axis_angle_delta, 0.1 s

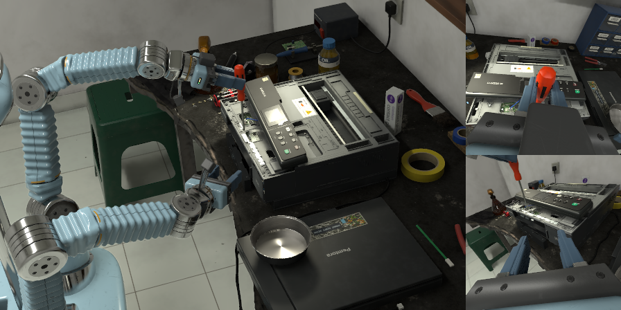R 511 4 164, 57 79 -24, 81 -58 0, 48. L 591 214 286, 91 -7 -40, -8 -100 0, 24. Camera 339 -1365 1298, 11 78 -62, 98 -19 -7

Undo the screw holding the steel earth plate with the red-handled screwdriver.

right position: 0.0 0.0 0.0; rotation: -0.74 0.12 -0.66 0.1
left position: 0.0 0.1 0.1; rotation: 0.01 -0.03 -1.00 13.0; gripper: 0.0
